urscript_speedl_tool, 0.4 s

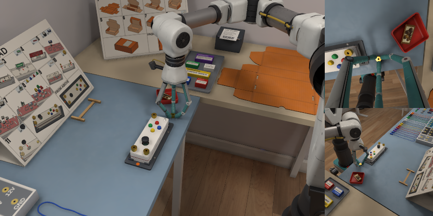R 41 657 796, 0 100 0, 87 0 49, 12, tips 0 -14 198, 10 6 198, -10 6 198. Base. Camera 1470, 0 62 78, 100 -1 0

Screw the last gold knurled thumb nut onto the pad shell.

speedl(in_tool([-0.002, -0.003, -0.078, 0.01, 0.01, -1.64]), a=5)
rq_move(255)
set_thumb([0.000, 0.000, 0.000])
set_index([0.000, 0.000, 0.000])
set_middle([0.000, 0.000, 0.000])
set_base([0.000, 0.000, 0.000])
